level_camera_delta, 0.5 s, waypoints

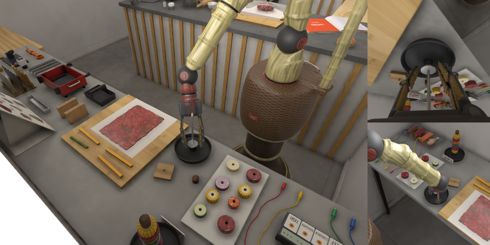R 12 708 641, 5 87 -49, 99 0 11, 57. Base. Camera 759, -3 68 73, 100 4 0

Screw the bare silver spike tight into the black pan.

R500499500500500500461 B500500500
